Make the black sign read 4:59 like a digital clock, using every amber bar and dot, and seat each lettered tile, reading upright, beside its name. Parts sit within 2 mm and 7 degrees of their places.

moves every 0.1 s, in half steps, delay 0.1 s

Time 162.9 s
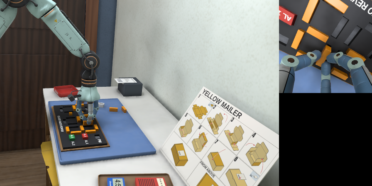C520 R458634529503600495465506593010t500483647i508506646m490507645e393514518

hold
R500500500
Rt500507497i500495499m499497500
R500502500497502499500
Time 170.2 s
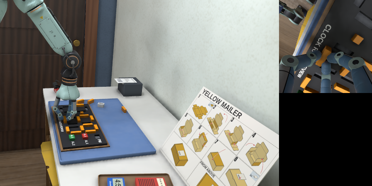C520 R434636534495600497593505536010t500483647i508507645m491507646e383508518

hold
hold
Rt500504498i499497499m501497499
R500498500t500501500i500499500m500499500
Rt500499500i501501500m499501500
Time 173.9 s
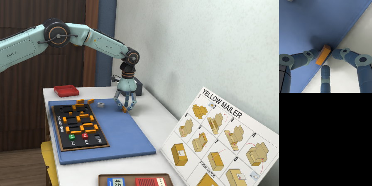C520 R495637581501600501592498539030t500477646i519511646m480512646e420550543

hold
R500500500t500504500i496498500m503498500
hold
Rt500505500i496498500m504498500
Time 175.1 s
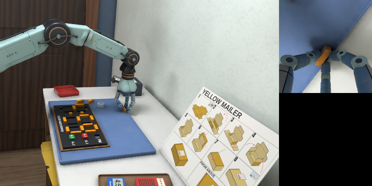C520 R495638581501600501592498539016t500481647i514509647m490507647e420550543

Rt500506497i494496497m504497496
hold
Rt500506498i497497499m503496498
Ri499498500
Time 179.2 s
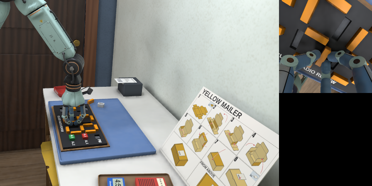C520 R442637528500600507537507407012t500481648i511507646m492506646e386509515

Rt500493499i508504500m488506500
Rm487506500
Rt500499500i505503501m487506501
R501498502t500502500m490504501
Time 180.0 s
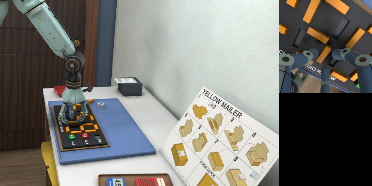C520 R443633528500600507538507408034t500476647i519512647m475514646e384508515

R514490592497474499500
R516492613497468499500
R517494623497466499500
R517498623497466499500
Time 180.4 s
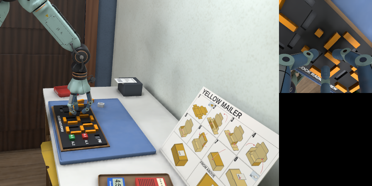C520 R445630547499600504554504416031t500477647i520512647m479512646e386510521

R517500623499464498500
R517504623499464498500
R517508621499466498500
R517510616499468496500
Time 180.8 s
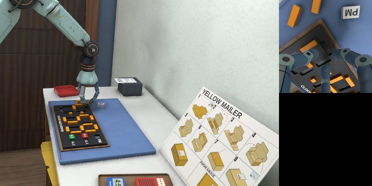C520 R449630574499600502575501434031t500477647i520512647m479512646e392516533

R513514590499474498500
R507518559501484497500
R504512526501492497500
hold
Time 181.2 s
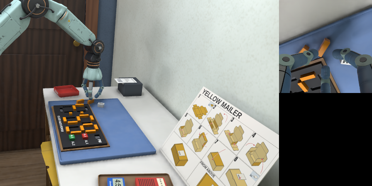C520 R452633595501600500586499449031t500477647i520512647m479512646e397524545

R500500500
hold
R500502500
R499510498
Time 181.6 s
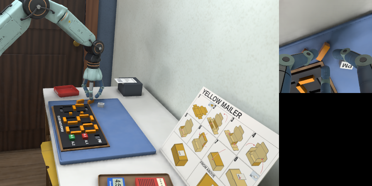C520 R452633595501600500587499450031t500477647i520512647m479512646e397525545

R497520499503502501500
R497522499
R499518498t500506500i496497500m504498500
R500510500
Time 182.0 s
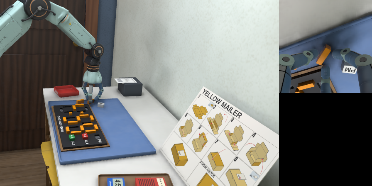C520 R451637595501600501586500450030t500477647i520512647m480512646e398526546

R500504500t500506500i496497500m504498500
Rt500506500i495497500m504498500
Rt500506500m504497500
Rt500500499i499500500m504497500
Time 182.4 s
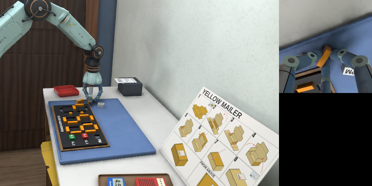C520 R451638595501600501586500450019t500484648i515509647m484510647e399526546

Rm505497500
R500498500m505496499
R500480500t500503499i497498499m502498499
R499462496500502500500t500507498i493495497m504497497
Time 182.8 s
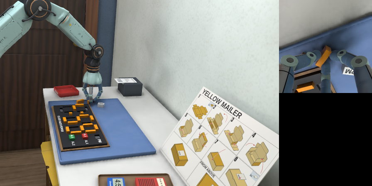C520 R451638595501600501586500450016t500482647i514509647m488507647e399526546

R496458474500516500500
R491464446501532504500i496496498
R487478422502544506500i499497499m501496499
R486492406504554505500i500496499
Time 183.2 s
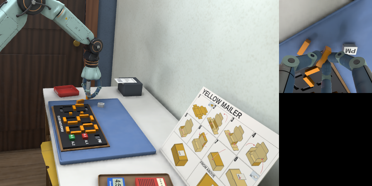C520 R449629585499600503574502432012t500484647i510508646m490508646e394519537

R483498398504560505500
R482502401503556503500i498497498m503497498
R485510423503544503500
R490518451501528502500
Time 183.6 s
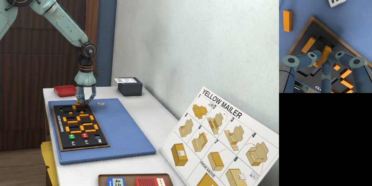C520 R446629566499600507544507410011t500483647i510507645m491508645e390513528

R496522476498514501500
R500524494
R500516500m501496499
hold
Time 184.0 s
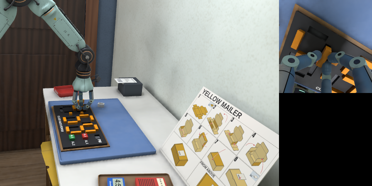C520 R445634561498600507535507406011t500483647i509507645m491508645e390513526

hold
R501500502502500499500
R501502502504500499500
R500506500
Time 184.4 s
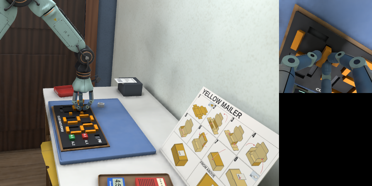C520 R446635561499600508535508407011t500483647i509508645m491507645e390513526

R500510500
R500512500
R500512500
hold
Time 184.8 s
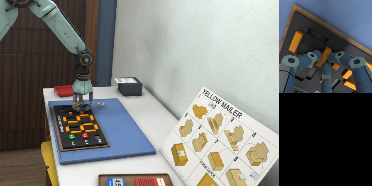C520 R446637561499600508535508407011t500483647i509508645m491507645e391514527

R500502500
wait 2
R500500500t500503499i499498500m501498500
R500498500t500501500i499500500m501500500
Rt500498500i502501500m498501500
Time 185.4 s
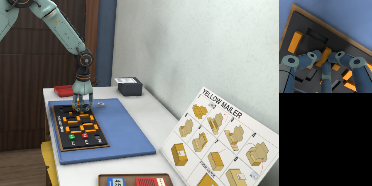C520 R446637561499600508535508407011t500483647i509508645m491507645e392514527

Rt500496500i504502500m496502500
Rt500493499i508504500m491504500
Rt500495499i508503501m491503501
Rt500498499i506502501
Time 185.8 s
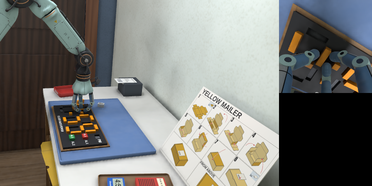C520 R446637561499600508535508407025t500476647i516511646m484511646e392514527

R500498500i504500501m496501501
R500484500m497501501
R499468504
R495470523500490500500m499500500
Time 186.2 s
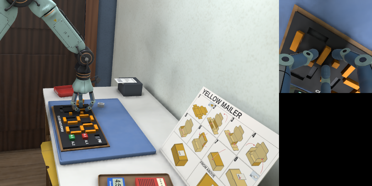C520 R445633562499600508535508407030t500476646i519511646m480512647e390513526

R490482547497478499500
R486492572495468497500
R482496586493462498500
R479500589493460498500
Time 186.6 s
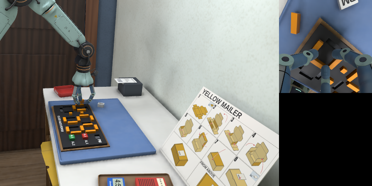C520 R443631573499600505552505415030t500476646i519511646m480512646e389513530

R480506587494460496500
R485514568497468497500
R491518543499480498500
R496512520
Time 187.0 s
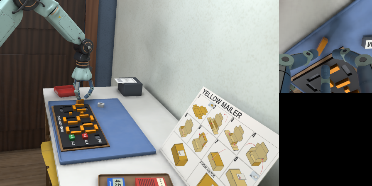C520 R439632590501600501572500431030t500476646i519511646m480512646e390517540

R497504505500498500500
hold
hold
R500510500500502500500
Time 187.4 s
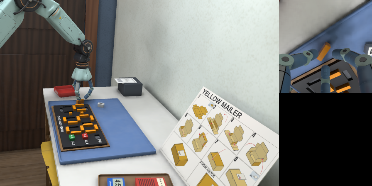C520 R439634592501600501574500433030t500476646i519511646m480512646e391518541

R499518498500504500500
R499520498
R500518500t500505500i496498500m504498500
R500512500
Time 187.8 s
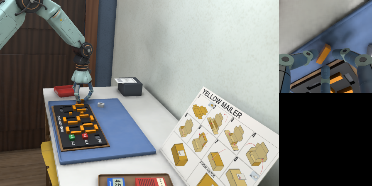C520 R439638591501600500573500431028t500478646i519511647m481511646e392520543

Rt500505500i496498500m504498500
Rt500505500i496498500m504498500
R500500500t500505500i496498500m504497500
Rt500499500i496497500m504497500
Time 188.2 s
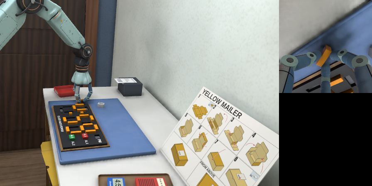C520 R439638591501600501573500431019t500483647i515509647m485509647e392520543

Rt500499500i501500500m505497500
R500498500m505497499
R500480500m505496499
R501462496t500503499i497498499m502498499
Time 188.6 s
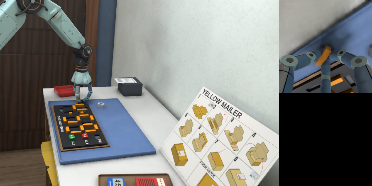C520 R439637591501600500573500431016t500481647i514509647m489507647e392520543

R495458472502510499500t500507497i492495497m504497497
R490466444503522501500i493496497
R484478419503530503500i496497498m503496497
R480490401504536505500i497497498m504496498
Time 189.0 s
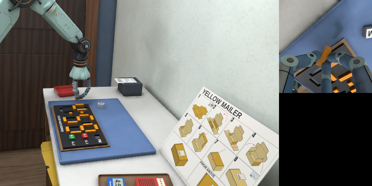C520 R437629580500600503562502422011t500483647i509507645m491507646e386513533

R480498395506540504500
R481504399506538504500
R485512421503530503500
R489518449501520502500
